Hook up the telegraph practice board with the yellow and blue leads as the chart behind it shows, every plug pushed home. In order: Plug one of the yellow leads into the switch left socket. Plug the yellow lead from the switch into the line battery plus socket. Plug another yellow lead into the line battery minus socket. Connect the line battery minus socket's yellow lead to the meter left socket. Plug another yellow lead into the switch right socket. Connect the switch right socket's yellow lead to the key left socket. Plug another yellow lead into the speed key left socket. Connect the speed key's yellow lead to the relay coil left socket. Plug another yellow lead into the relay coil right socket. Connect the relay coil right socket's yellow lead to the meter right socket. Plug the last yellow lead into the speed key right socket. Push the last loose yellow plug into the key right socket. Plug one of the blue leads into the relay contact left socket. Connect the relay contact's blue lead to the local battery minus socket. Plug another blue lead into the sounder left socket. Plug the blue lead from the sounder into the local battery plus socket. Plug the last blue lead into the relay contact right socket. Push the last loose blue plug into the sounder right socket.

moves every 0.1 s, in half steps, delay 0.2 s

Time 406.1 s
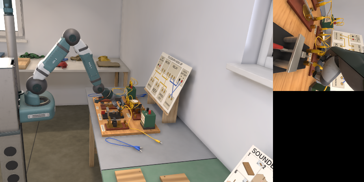C519 R491670632560575471545498589000t518536607i518556609m507545563e412550604

hold
R501504497
hold
hold
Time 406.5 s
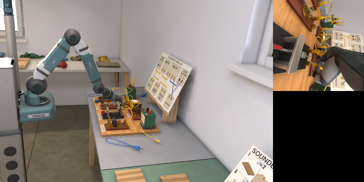C519 R491671632560575472545498589000t518536607i518556609m507545563e413551605

hold
R501494497
R501486497
R498484496
R501484497
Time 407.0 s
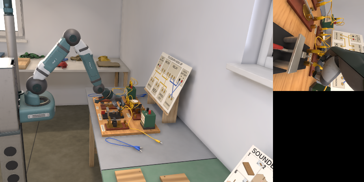C519 R491670632560575471545498589000t518536607i518556609m507545563e412550604

R502486499
R502490499
hold
hold
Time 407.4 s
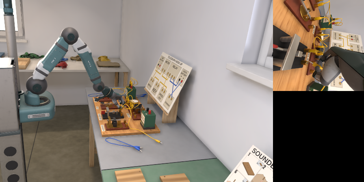C519 R491667632560575471545498589000t518536607i518556609m507545563e410549603

R500500500
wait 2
R503498501492490489500
R507498501481482478500
R505498502486486483500
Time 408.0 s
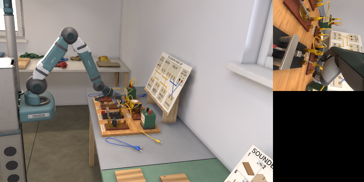C519 R491666632561574471544499590000t518536607i518556609m507545563e409548603

R503500501492494490500
hold
hold
R499504498499500498500
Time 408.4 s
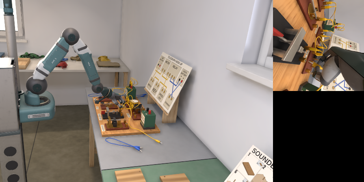C519 R493666632571564471536502593000t518536607i518556609m507545563e411549604

R497510499
R497512499
R500510500
R500508500
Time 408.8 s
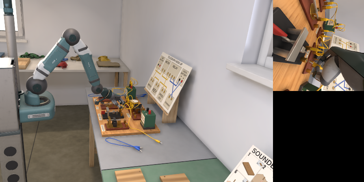C519 R493667632572563471536502593000t518536607i518556609m507545563e412550604

R500508500500500500500
R500508500
R500506500
R499506498
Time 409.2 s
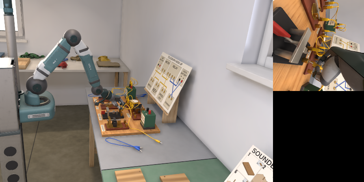C519 R493669632572563471536502593000t518536607i518556609m507545563e413551605

R499506498
hold
hold
hold
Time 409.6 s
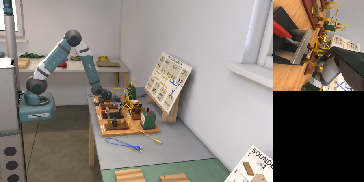C519 R493669632572564471536502593000t518536607i518556609m507545563e414552605

R499504498
R499506498
hold
hold
hold
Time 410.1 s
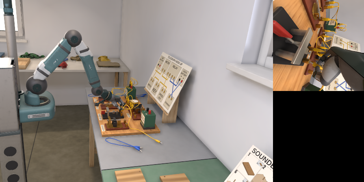C519 R493670632572564471536502593000t518536607i518556609m507545563e414552605

R496502500t503523484i505478483
R494500501t503522486i505479485
R489502501499498498500t502520487i504480486
R488502502t502520488i504481487
R489504501498498501500t502519488
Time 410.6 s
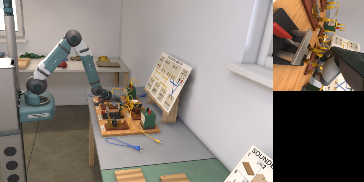C519 R492669632572564471536502593000t518536607i518556609m507545563e414552605

R489504501i504482487
R491504500497498499500t503518489
hold
Ri504482488
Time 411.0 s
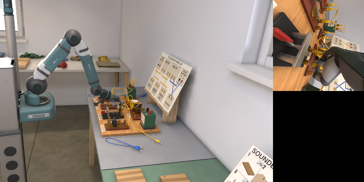C519 R491669633572564472535501594000t517536607i518556610m507545563e413551606

hold
hold
Rt504524484i506477482
R497504499t504526482i506476480
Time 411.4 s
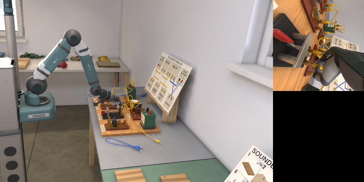C519 R491669633572563472535501594000t517535607i518556610m507545563e413551606

R497506499
R496508497i506475480
R496510497
R496512497
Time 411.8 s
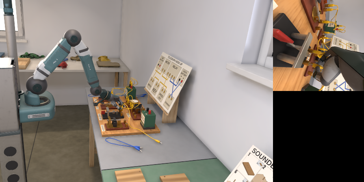C519 R491669633572563472535501594000t517536607i518556610m507545563e413552606

Rt505526481i506475479
hold
hold
R498508496
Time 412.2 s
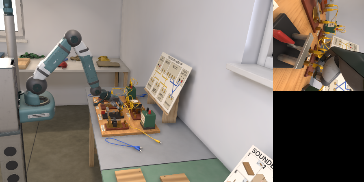C519 R491670633572563473535501594000t516536607i518556610m507545563e414552606

R498500496
R497490495
R497482495
R498478496
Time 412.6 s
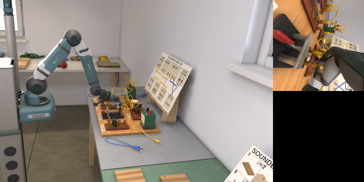C519 R491669633572563472535501594000t516536607i518556610m507545563e413552606

R499482498
R500490500
R500496500
R502496499
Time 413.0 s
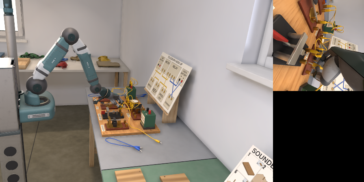C519 R490666633572563472535502594000t517536607i518556610m507545563e410549604

hold
hold
R500500500
hold
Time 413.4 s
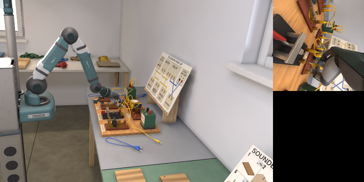C519 R490665632572563472535502594000t517536607i518556610m507545563e410549604

hold
R505508497505504497500
R511514494510506497500
R509514495506504499500
R502510499502502499500
R500508500
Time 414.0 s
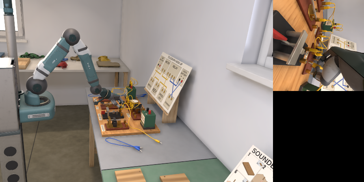C519 R492667632572563472537498593000t517536607i518556610m507545563e412550605

R500508500
R500508500
R498506501
R500504500
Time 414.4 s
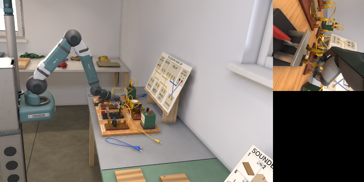C519 R492669632573563472538497593000t517536607i518556610m507545563e414552605

R500504500500500500500
hold
hold
R497502499t504525483i506476481
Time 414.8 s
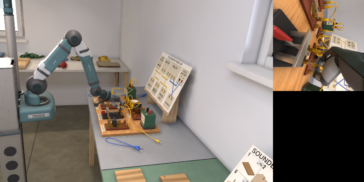C519 R492669632572563473538497593000t517536607i518556610m507545563e414552606

R496502500t503523485i505478483
R494502501t503522486i505479484
R492502502500498500500t503521487i505480485
R492502502t503520487
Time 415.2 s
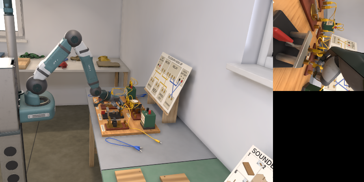C519 R491669632573563473537497593000t517536607i518556610m507545563e414552606

R492504502i504481486
Rt503519488
Ri504481487
hold
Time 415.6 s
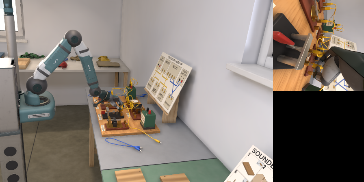C519 R490670633573563473537496593000t516536607i518556610m507545563e414552606

Rt503518489
Rt503519488
Rt505525482i506476480
Rt505526481i506475479
R497504499
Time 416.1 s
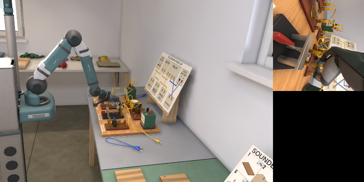C519 R490669633573563473537496593000t516536607i518556610m507545563e414552606

R497508499
R497508499
R497508499
R497510499
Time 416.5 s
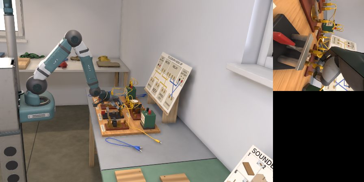C519 R490670633573563474537496593000t516536607i518556610m507545563e414552606

hold
hold
hold
R499504498t505524483i506476481m500500501
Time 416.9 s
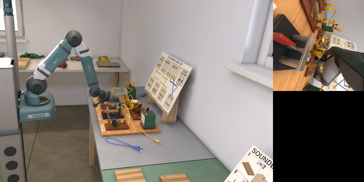C519 R490670633573563474537496593000t516536607i518556610m507545563e415553606

R499500498t503515490i503486489m500499504
Rt502501498i500501496m500499506
Rt501495499i499507498m500498508
R499496498497498499500t502494500i499507499m500499507
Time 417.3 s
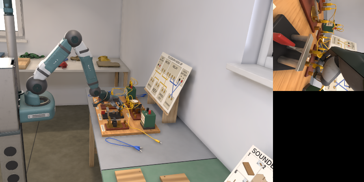C519 R490670633573563474537496593000t516536607i519557610m507544565e414552606

R500488500495498498500t501494501i499507500m500499504
R502484499t500498500m500500502
R502482499497498499500m500501501
R502482499497498499500i500499500
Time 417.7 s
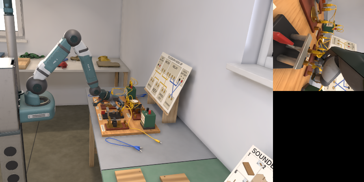C519 R490668633573563473536498593009t518530607i518565608m507543573e413552606

R502486499497498499500i500498500
R502492499497498499500
hold
hold
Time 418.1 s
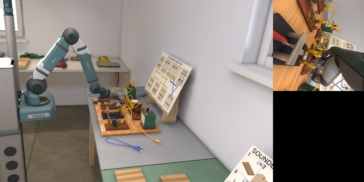C519 R490665633574562473535500594009t517530606i518564608m507543574e411549605

R500500500t500504500i500495500
hold
Ri500495500
Rt500502500i500495500
Rt500502500i500495500
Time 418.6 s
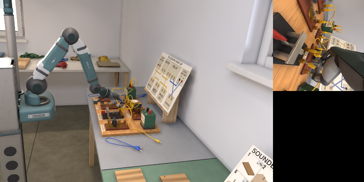C519 R491665633574562473535500594005t517533606i518561608m507543574e410549604

Rt500502500i500495500
Rt500503500i501495500
Rt500503500
Rt500503500
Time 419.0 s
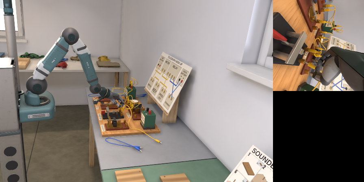C519 R491665633574562473535500594000t517536606i519555608m507543574e410549604

Rt500504500
Rt500504500
Rt500502500
Rt500502498i500497498m500500499
Rm500500497
hold
Rm500500497
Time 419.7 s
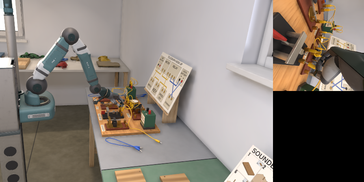C519 R491665633574562473535500594000t517540607i519552608m507544574e410549604

R500502500t501502499m500500497
R500506500
R500510500
R500510500
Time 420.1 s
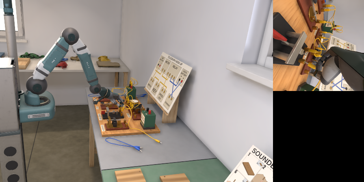C519 R490665633574562473535500594000t517540606i519551608m507544570e411549604

R499510498
R499512498
R501512497
R502512499t501506497i501494496
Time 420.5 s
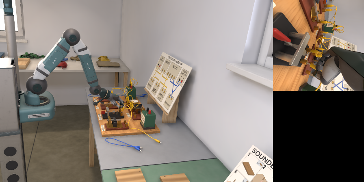C519 R490667632574562473535500594000t518540606i519551608m507544569e412551605

R499514498500500500500t502515491i503486490
R499514498t504522484i505479483m500500498
R501512497t504523483i505479483m500500497
hold
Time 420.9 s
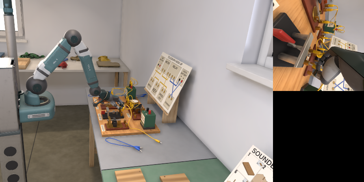C519 R490669633574562473535499594000t518541606i519551607m507544569e414552606

Ri505479482m500500497
hold
hold
R502504495t503519486i504483486m499500500
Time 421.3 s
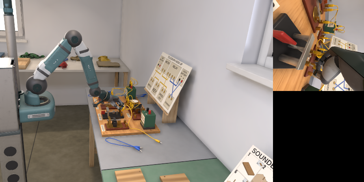C519 R490670633574562473535499594000t518541606i519551607m507544565e414552606

R502502495t501506496i501496495m499501504
R502502495t500493501i499509500m500500505
R500502496t500489501i498513501m500500509
R501498497i498513501
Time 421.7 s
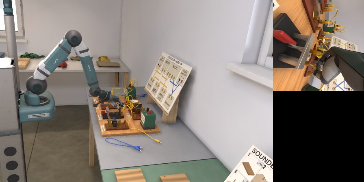C519 R490670633574562473535499594000t518541606i519551607m506544565e414552606

R504490498i499510501m500499504
R504484498t500498500m500500501
R504484498
R504484498i500498500
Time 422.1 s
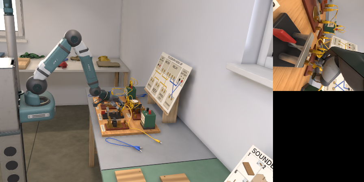C519 R490669632574562473535500594008t518531607i518565607m506543574e413552606

R502484499i500496500
R502488499
hold
hold
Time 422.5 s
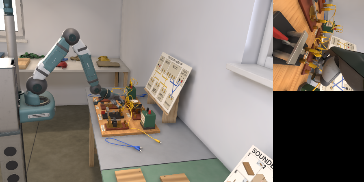C519 R491665632574562472535500594009t518530607i517565608m506544574e411550605

Rt500501500i500497500
Rt500503500i501495500
Rt500504500i501495500
Ri501495500
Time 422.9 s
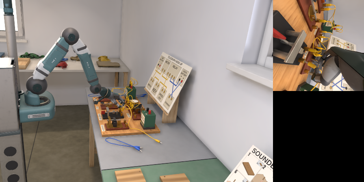C519 R491665632574561472535500594007t518531607i518562608m506543574e411549604

Rt500503500i500495500
Ri500495500
Rt500497500i500495500
Rt500499499i500498499
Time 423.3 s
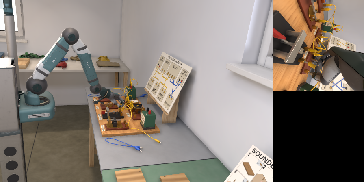C519 R491665632574561472535500594000t518535607i519556608m506543574e411549604

Rt501507496i502493495m500500499
Rt500504500i500498500m500500501
Rt500503501m500500501
Rt499503501
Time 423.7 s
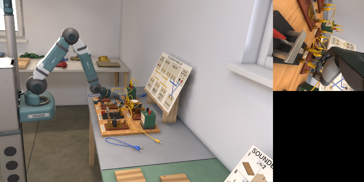C519 R491665632574561472535500594000t518538605i520550606m506544573e411549604

Rt500504500
Rt500505500
Rt501502498i501497498m500500498
Rt501501498m500500497
R498502501m500500497
R498506501t500502499m500500497
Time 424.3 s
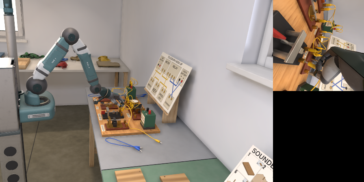C519 R491665632574561472535500594000t517541607i519552608m507544574e411549604

R497510499i500498499m500500497
R499510498
R500510500
R500512500m500500499
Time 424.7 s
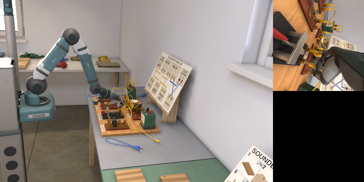C519 R491666632574562472535500594000t518540606i520551608m507544570e411550605

R500512500t500502499
R499512498t501506497i501495497
R499512498t502510494i502490493m500500498
R499512498t503519488i504483487
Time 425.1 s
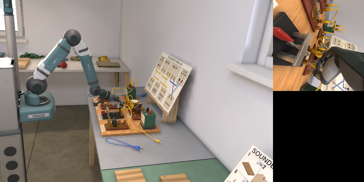C519 R491669632574562472535500594000t517540606i519551608m507544568e413551606

Rt504523483i505479483m500500497
R502506499
Ri505479482m500501498
Rt504523482m500501498
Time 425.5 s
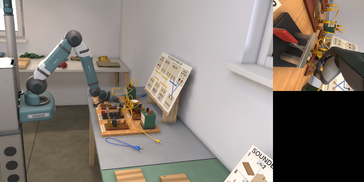C519 R490670632574562473535499594000t517541606i519550607m507544566e415553606

hold
hold
hold
hold
Rm500500499
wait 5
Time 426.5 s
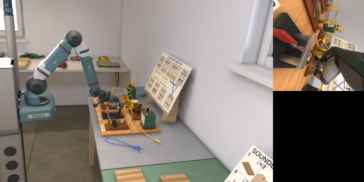C519 R491670633574562473535499594000t517541606i519550607m507545562e415553606

hold
hold
hold
hold
hold
hold
R502504495
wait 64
R500500496
R498498496498500501500t503517488i504485487m500500502
R499496498503504510500t501502496i500500496m500499504
R500496500507508517500t500490500i498513500m500500507
R500494500509510520500t500488501i498515501m500499506
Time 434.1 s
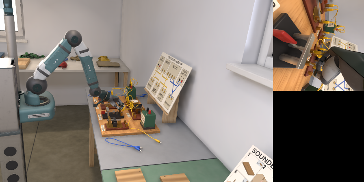C519 R490670633574562473535499594000t517541606i519550607m507545563e414552606

R500494500509512520500i498515502
R500496500509512520500i499507501m499500502
R501496502509512520500i500501500m499500504
R501496502505508513500i500498500
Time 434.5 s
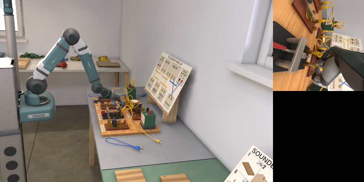C519 R490669633562573472542499591009t517530606i518565607m507543570e411550604

hold
hold
hold
hold
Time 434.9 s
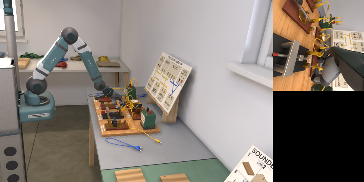C519 R489669633553580471548500588011t517529607i517566608m506543574e410549604

R506504499
R510506497500502500500
R511506496
R512504498
R512504498
R510504497500502500500
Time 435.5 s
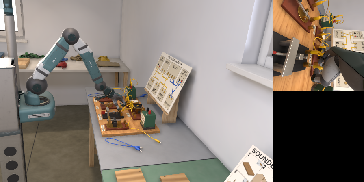C519 R491670632552580471548500588011t517529607i517565608m506543574e411549604

R505502497
hold
hold
Rt500505500i501495500
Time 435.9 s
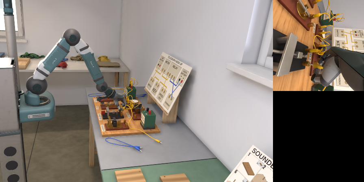C519 R493671632552580470549500587011t517529607i517565608m506543574e413550604

hold
Ri500495500
Ri500495500
Rt500501500i500495500
Rt500502500i501495500
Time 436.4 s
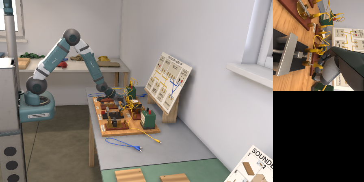C519 R493671632552580470549500587004t518533607i518561608m506543574e413550604

Rt500503500i501495500
Rt500503500i501495500
Rt500503499i500496499
Rt500503499
